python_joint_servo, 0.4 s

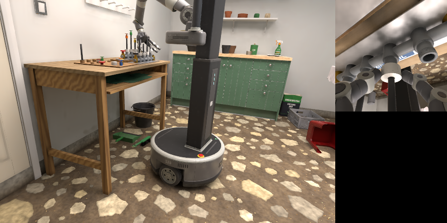R joints -12 55 -40 89 0 96 47, 519 -118 931, -48 16 -86, -40 -91 5, 36, tips 0 -30 176, 30 125 157, 0 29 178, -30 121 160. Torso joints 803. Base. Camera -606 1357 999, 48 -81 -32, -85 -52 5
arm.servo_j([-0.202, 0.956, -0.699, 1.549, 0.007, 1.683, 0.826])
arm.gripper.move(0.036)
arm.move_thumb(0.000, -0.030, 0.176)
arm.move_index(0.030, 0.125, 0.157)
arm.move_middle(0.000, 0.029, 0.178)
arm.move_ring(-0.030, 0.121, 0.160)
torso.move(0.803)
base.move(0.000, 0.000, 0.000)

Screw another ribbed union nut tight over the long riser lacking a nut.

arm.servo_j([-0.170, 0.958, -0.731, 1.573, 0.103, 1.714, 0.937])
arm.gripper.move(0.017)
arm.move_thumb(0.000, -0.012, 0.169)
arm.move_index(0.030, 0.116, 0.164)
arm.move_middle(0.000, -0.001, 0.167)
arm.move_ring(-0.030, 0.115, 0.165)
